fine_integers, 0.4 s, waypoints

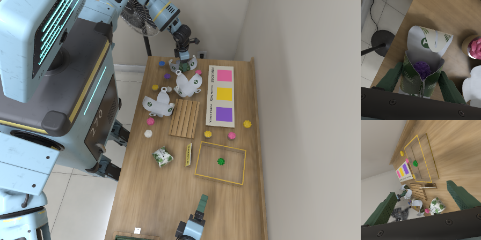R 469 -237 986, 18 80 -58, -11 -56 -82, 100. L 272 528 822, 1 0 -100, 40 -92 0, 70. Base. Camera 438 -304 1735, -11 46 -88, 98 18 -3
46851,-23687,98570,-21754,2255,-1279,10020,27157,52793,82225,30729,6428,75,6993,0,0,0

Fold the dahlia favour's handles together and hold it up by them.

46889,-23631,98635,-21757,2253,-1283,10020,27278,52374,87997,30602,6963,41,6706,-1,-4,0
